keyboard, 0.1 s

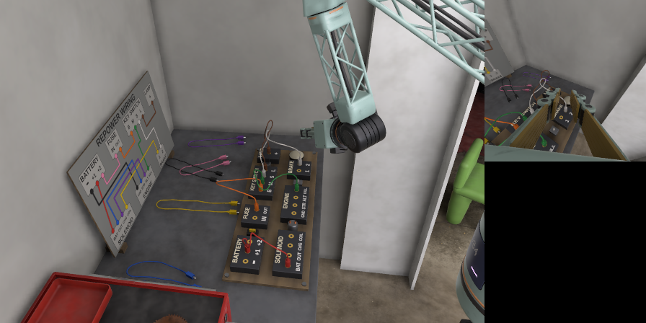R 183 794 1172, -27 53 81, 96 9 26, 29. Base. Camera 1027, -3 61 79, 100 6 0

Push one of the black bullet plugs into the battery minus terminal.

> a7 r7 w2 k3 e1
